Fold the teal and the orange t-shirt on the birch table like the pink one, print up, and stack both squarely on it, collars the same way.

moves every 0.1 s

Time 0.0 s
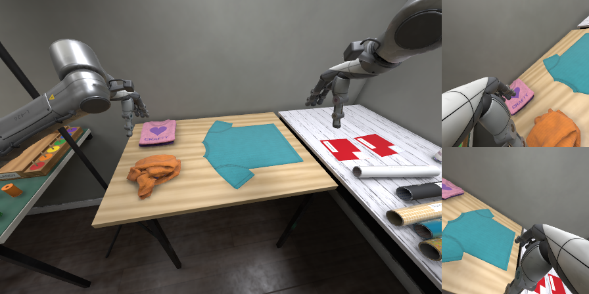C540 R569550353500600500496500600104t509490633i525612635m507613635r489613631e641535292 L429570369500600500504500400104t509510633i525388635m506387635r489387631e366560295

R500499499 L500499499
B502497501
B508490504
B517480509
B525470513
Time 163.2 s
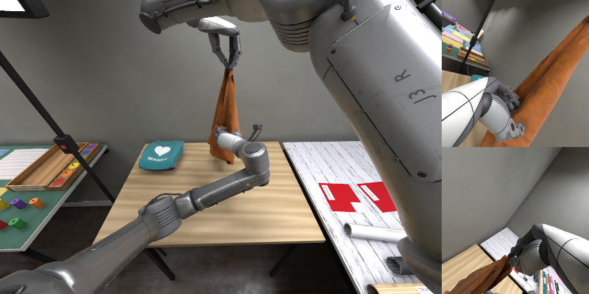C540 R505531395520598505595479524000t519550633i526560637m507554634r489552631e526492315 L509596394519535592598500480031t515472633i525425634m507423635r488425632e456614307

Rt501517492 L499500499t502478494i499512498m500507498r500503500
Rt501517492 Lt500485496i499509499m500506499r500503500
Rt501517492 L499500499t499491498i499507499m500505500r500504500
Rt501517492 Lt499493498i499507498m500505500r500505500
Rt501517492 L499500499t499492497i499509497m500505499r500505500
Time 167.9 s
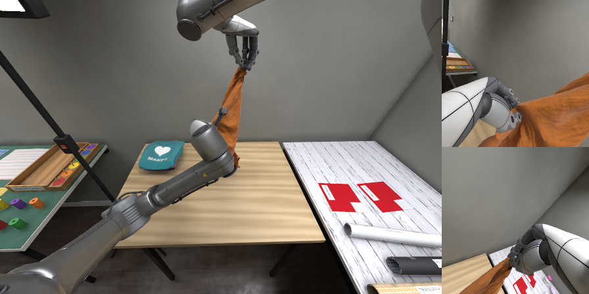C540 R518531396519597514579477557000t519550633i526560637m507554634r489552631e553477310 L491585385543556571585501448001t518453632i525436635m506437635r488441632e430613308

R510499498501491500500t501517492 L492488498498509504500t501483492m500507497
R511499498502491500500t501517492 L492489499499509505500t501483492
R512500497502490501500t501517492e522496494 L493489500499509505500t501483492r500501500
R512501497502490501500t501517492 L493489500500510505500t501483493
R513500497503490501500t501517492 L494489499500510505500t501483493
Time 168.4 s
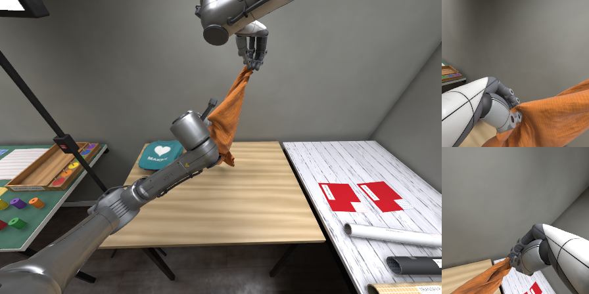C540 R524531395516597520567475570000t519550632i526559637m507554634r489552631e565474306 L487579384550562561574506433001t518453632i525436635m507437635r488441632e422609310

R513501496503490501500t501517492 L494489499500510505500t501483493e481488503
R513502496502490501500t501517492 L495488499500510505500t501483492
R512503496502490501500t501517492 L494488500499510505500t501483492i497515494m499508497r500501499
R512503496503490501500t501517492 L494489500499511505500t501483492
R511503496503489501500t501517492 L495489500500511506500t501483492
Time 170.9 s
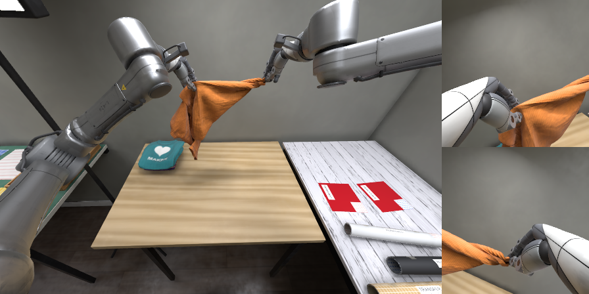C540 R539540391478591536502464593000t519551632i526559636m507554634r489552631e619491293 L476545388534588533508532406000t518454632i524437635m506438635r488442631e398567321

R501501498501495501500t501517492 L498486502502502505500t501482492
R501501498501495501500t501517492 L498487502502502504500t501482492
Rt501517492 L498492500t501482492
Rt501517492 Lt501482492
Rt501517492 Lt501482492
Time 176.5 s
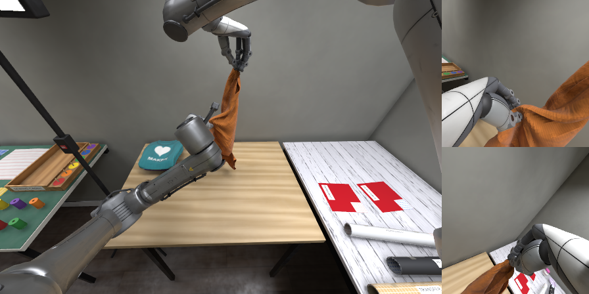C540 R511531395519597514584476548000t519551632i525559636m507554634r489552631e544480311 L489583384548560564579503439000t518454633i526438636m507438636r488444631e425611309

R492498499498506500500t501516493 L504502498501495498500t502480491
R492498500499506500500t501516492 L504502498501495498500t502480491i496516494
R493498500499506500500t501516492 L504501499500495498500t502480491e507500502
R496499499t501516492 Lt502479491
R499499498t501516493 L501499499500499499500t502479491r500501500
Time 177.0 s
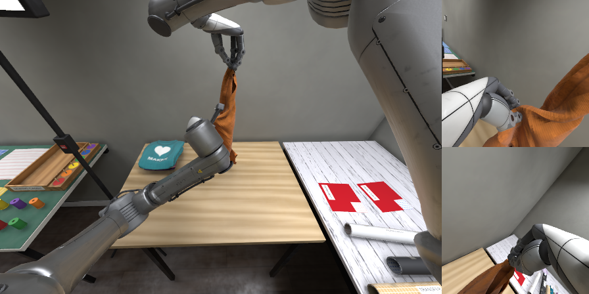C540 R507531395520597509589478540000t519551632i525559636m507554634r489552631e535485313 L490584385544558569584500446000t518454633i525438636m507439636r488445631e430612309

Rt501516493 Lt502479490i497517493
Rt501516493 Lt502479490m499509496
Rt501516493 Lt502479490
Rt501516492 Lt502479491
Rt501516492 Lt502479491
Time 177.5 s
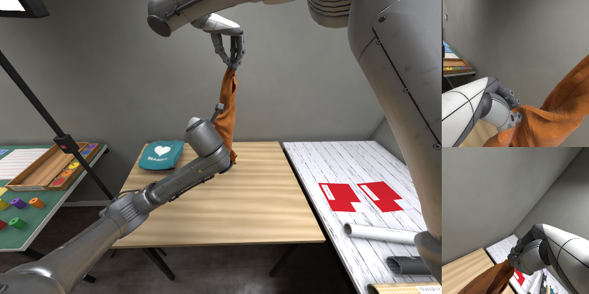C540 R507531395520597509589478540000t519551632i525559636m507554634r489552631e535485313 L490584384544557569584500446000t518454633i526438636m507439636r488445631e430612309

R502500498t501516492 Lt502479491
Rt501516493 Lt502479491
Rt501516493 Lt502479491
Rt501516493 Lt502479490
Rt501516492 Lt502479490
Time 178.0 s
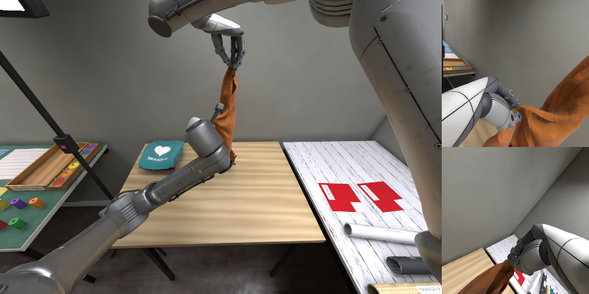C540 R507531395520597509589478540000t519551632i525559636m507554634r489552631e535485313 L490584384544557569584500446000t518454633i526438636m507439636r488445631e430612309

Rt501516492 Lt502479490
Rt501516492 Lt502479491
Rt501516493 Lt502479491
Rt501516493 Lt502479491
Rt501516493 Lt502479491
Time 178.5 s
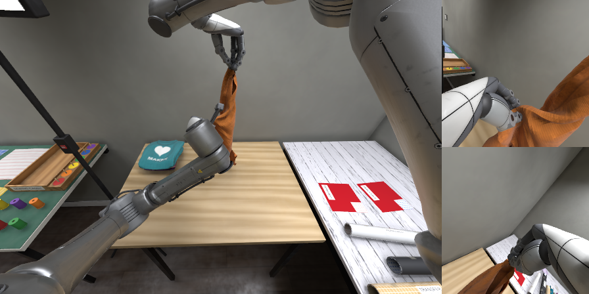C540 R507531395520597509589478540000t519551632i525559636m507554634r489552631e536485313 L490584384544557569584500446000t518454633i526438636m507439636r488445631e430612309

Rt501516493 Lt502479490
Rt501516492 Lt502479490
Rt501516492 Lt502479490
Rt501516492 Lt502479491
Rt501516493 Lt502479491
Rt501516493 Lt502479491
Rt501516493 L502499498t502479491i497516494
Rt501516492 L503500498501500500500t501487495i498512496m499506497r500498500
Rt501516492 L504502499t499499499i498504498m500502498r500494500
Rt501516492 L505503499501500499500t499508501i499498499m500498499r500492500
Rt501516493 L504502498t499506501i499500499m500500499r500495500
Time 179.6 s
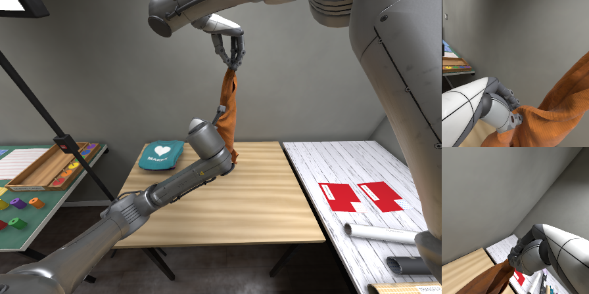C540 R507531395520597509589478540000t519551632i525559636m507554634r489552631e536485313 L492585384545556569584500446005t517459634i525438635m507438635r488439631e430613308

Rt501516493 L503502497502500499500t499508501i500496500m500496500r500495500
Rt501516493 L503502497t499504500i500497500m500497500
Rt501516493 L502503497501500499500t499505500i500495500m500495500r500494500
Rt501516492 L502503497t500501500i500498500m500498500r500498500
Rt501516492 L501503497501500500500t499504500i500496500m500496500r500496500
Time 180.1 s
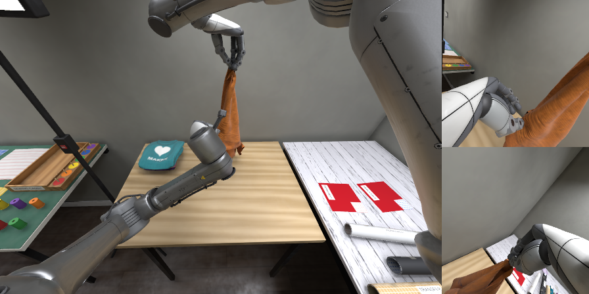C540 R507531395520597509589478540000t519551632i525559637m507554634r489552631e536485313 L493587383546554571584500446016t516466634i525433635m507433635r488433631e430615307

Rt501516492 L501503497502500499500t500502500i500498500
Rt501516493 L500504496503500499500t499505500i500495500m500495500r500495500
Rt501516493 L500504494503500498500t500502500i500498500m500498500r500498500
Rt501516493 L499504493502500498500t499503500i500496500m500497500r500497500
Rt501516492 L498504492502500498500i500498500
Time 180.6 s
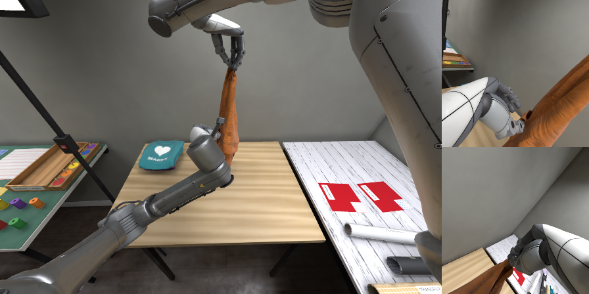C540 R507531395520597509589478540000t519551632i525559637m507554634r489552631e536485313 L492589381547550573584500446026t515470634i525428635m507428635r488428631e429618303

Rt501516492 L497505490503500498500t500503500i500498500m500498500r500497500e490506492
Rt501516492 L497505488503500498500i500498500m500498500
Rt501516493 L497505487503500499500
Rt501516493 L496506486503500499500t500502500i500498500m500498500r501499500
Rt501516493 L495506484503500498500
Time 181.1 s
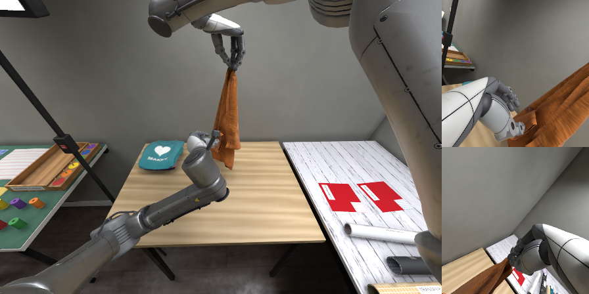C540 R507531395520597509589478540000t519551632i525559637m507554634r489552631e536485313 L490592375548544576584500446032t515473634i525425635m507425635r489425631e425623297

Rt501516492 L495506483503500498500r500498500
Rt501516492 L494505483503500498500
Rt501516492 L494506483502500498500t500501500i500499500m500499500e487507486
Rt501516493 L493507481502500498500
R501499499t501516493 L494506483503500499500t500501500
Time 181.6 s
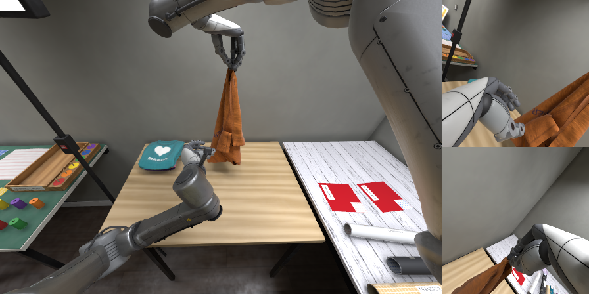C540 R508531395520597509589478540000t519551632i525559636m507554634r489552631e536485313 L486596366550538578584500446035t514475634i525424635m507424635r488423631e419628289

Rt501516493 L497503490
Rt501516492
Rt501516492
Rt501516492
Rt501516493
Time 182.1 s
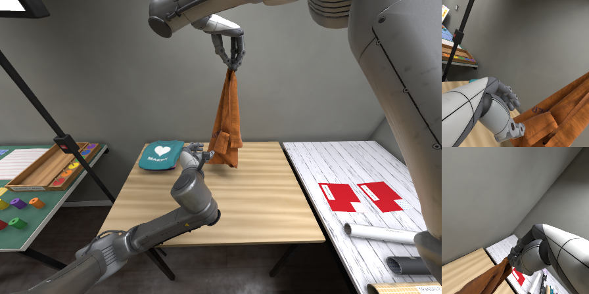C540 R507531396520597509589478540000t519551632i525559636m507554634r489552631e535485313 L486597364550537578584500446035t514475634i525424635m507424635r488423631e418629286

Rt501516493
Rt501516493
Rt501516492
Rt501516492
Rt501516492
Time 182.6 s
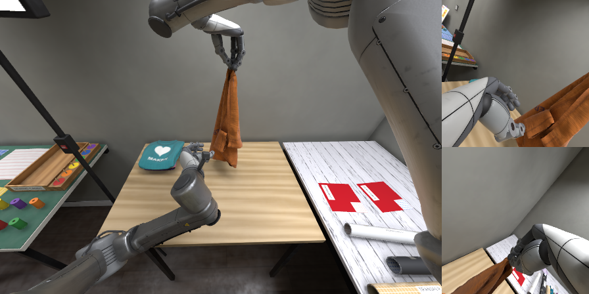C540 R507531396520597509589478540000t519551632i525559636m507554634r489552631e535485313 L486597364550537578584500446035t514475634i525424635m507424635r488423631e418629286

Rt501516493
Rt501516493
Rt501516493
Rt501516493
Rt501516492
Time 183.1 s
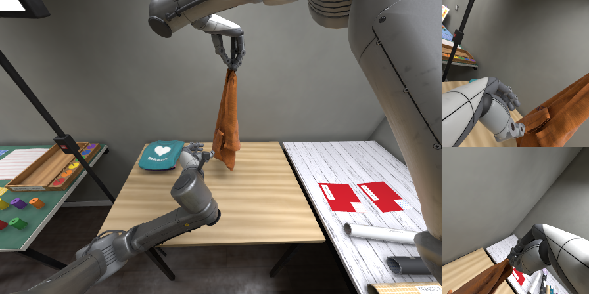C540 R507531395520597509589478540000t519551632i526559637m507554634r489552631e535485313 L486597364550537578584500446035t514475634i525424635m507424635r488423631e418629286

Rt501516492
Rt501516492
Rt501516493
Rt501516493
Rt501516493
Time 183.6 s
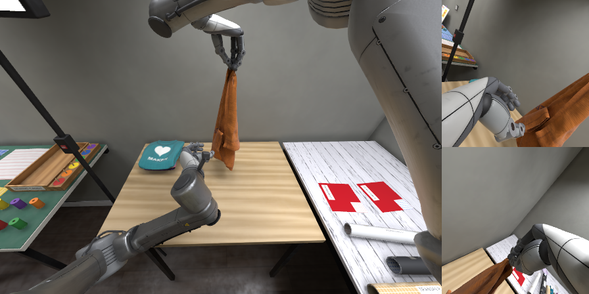C540 R507531395520597509589478540000t519551632i526559637m507554634r489552631e535485313 L486597364550537578584500446035t514475634i525424635m507424635r488423631e418629286

Rt501516492
Rt501516492
Rt501516492
Rt501516493
Rt501516493
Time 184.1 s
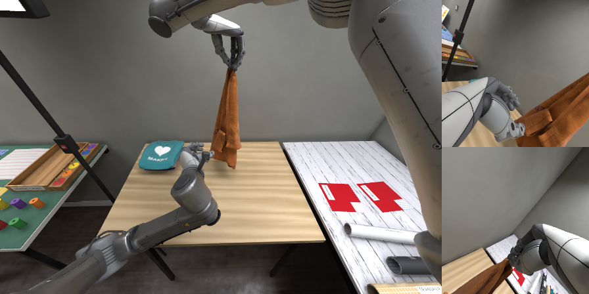C540 R507531396520597509589478540000t519551632i525559636m507554634r489552631e535485313 L486597364550537578584500446035t514475634i525424635m507424635r488423631e418629286

Rt501516493
Rt501516492
Rt501516492
Rt501516492
Rt501516493
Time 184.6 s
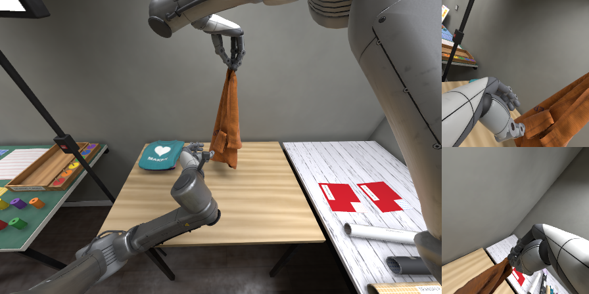C540 R507531396520597509589478540000t519551632i525559636m507554634r489552631e535485313 L486597364550537578584500446035t514475634i525424635m507424635r488423631e418629286

Rt501516493
Rt501516493
Rt501516492
Rt501516492
Rt501516492 L502499499
Rt501516493 L508500499500499500500
Rt501516493 L514500500500497500500
Rt501516493 L517501501501496500500e520500508
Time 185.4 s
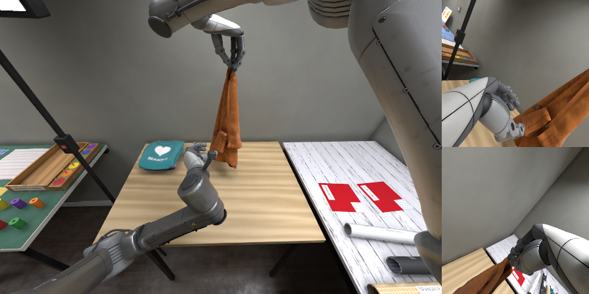C540 R508531396521597509589477540000t519551632i526559637m507554634r489552631e536485314 L490597365548537580586500448035t514475634i525424635m507424635r488423631e422630287

Rt501516492 L518501501501495499500e520499508
Rt501516492 L519501501501495499500
Rt501516492 L519500502501495500500
Rt501516493 L519501502501495500500
Rt501516493 L520502503501495500500t500499500m500499500
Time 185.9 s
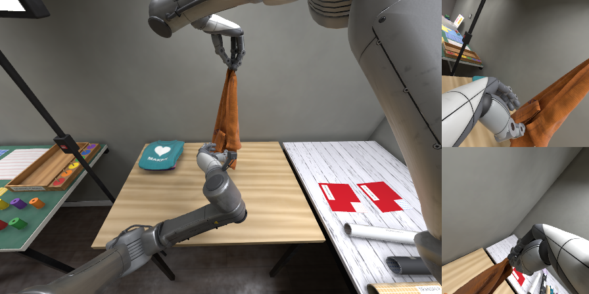C540 R507531395520597509589477540000t519551632i525559636m507554634r489552631e535485313 L499598367540535585590500457035t514475634i525424635m507424635r488423631e435630291

Rt501516493 L521501504501494500500i500501500m500501500e525496508
Rt501516492 L520501504501493499500e526495508
Rt501516492 L520501504501493499500e526495506
Rt501516492 L519501505501493500500i500499500m500499500r500501500
Rt501516493 L516501506501493500500i500500501m500500501
